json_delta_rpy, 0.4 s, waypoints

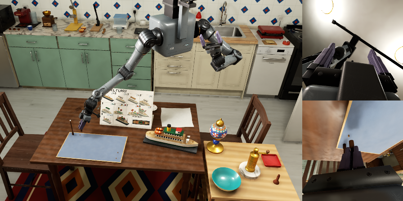R -29 -785 91, -5 -48 -87, 99 -10 0, 10. L 384 -10 794, -13 -45 89, 78 50 37, 94. Base. Camera 1539 -1163 1379, -70 44 -56, 53 85 1

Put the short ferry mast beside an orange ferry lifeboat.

{"right": {"position": {"x": 84.6, "y": 117.6, "z": 21.5}, "grip": 0.00}, "left": {"position": {"x": 0.1, "y": 0.2, "z": 0.0}}, "base": {"forward": -0.1, "left": -0.2, "turn_left": 0.0}}
